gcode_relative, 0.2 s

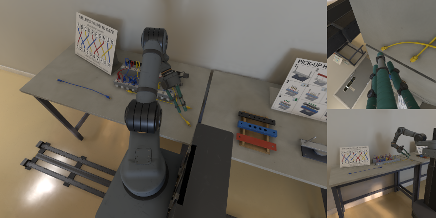R 25 -412 79, -60 48 -63, 50 -39 -77, 30. Base. Camera -37 100 796, 19 -54 -82, -95 -32 0

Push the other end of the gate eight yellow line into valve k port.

G91 G1 X-3.1 Y1.6 Z-14.6 A0.2 B0.1 C-1.8 S29.9
